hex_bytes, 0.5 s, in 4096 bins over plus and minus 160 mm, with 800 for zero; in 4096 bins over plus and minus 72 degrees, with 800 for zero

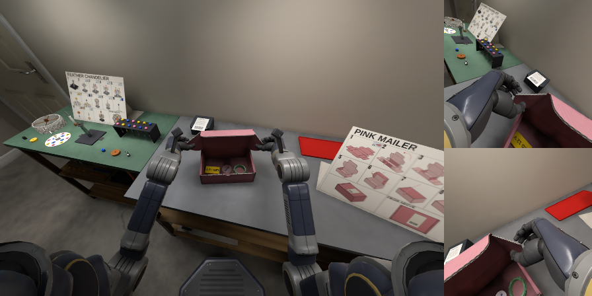R 164 448 441, -53 57 62, 76 0 65, 23, tips 15 28 124, 21 66 125, 4 67 125, -13 67 122, -27 69 109. L -137 444 440, 51 57 64, 78 0 -63, 24, tips 15 -28 124, 21 -68 125, 4 -67 125, -12 -67 122, -27 -69 109. Base. Head 0 47. Camera 1423, 0 73 68, 100 0 0

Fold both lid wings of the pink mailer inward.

82880582B800800800D797FA7F28168007F880E8007E380A8007BC8008017CF80081480A82081F8047EFDB77FA80E81680081C80780182E8008008438007FF837800800800800800800
